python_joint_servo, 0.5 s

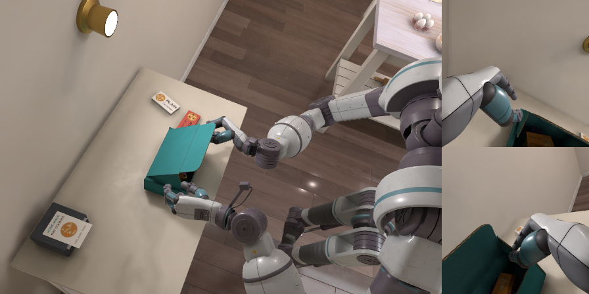R joints 31 27 -58 122 -38 -85 147, 615 -16 120, 82 42 -39, 45 -89 0, 0, tips 24 46 153, 24 70 155, 8 55 84. L joints 9 50 -13 135 3 -55 108, 597 242 197, 59 -55 -58, -75 -65 -14, 15, tips 21 -33 153, 23 -84 155, 9 -54 92. Torso joints 542. Base. Camera 504 646 1112, 2 -55 -84, -92 -34 20
right.servo_j([0.548, 0.464, -1.013, 2.121, -0.672, -1.481, 2.559])
right.gripper.move(0.000)
right.move_thumb(0.024, 0.046, 0.153)
right.move_index(0.024, 0.070, 0.155)
right.move_middle(0.008, 0.055, 0.084)
left.servo_j([0.155, 0.865, -0.232, 2.364, 0.058, -0.962, 1.877])
left.gripper.move(0.015)
left.move_thumb(0.021, -0.033, 0.153)
left.move_index(0.023, -0.084, 0.155)
left.move_middle(0.009, -0.054, 0.092)
torso.move(0.542)
base.move(0.000, 0.000, 0.000)

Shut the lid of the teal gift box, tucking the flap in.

right.servo_j([0.548, 0.465, -1.013, 2.120, -0.670, -1.478, 2.559])
right.move_thumb(0.024, 0.048, 0.152)
right.move_index(0.025, 0.067, 0.154)
right.move_middle(0.008, 0.055, 0.085)
left.servo_j([0.535, 0.838, -0.494, 2.329, 0.058, -1.126, 1.564])
left.gripper.move(0.016)
left.move_index(0.023, -0.084, 0.154)
base.move(0.000, 0.000, 0.001)
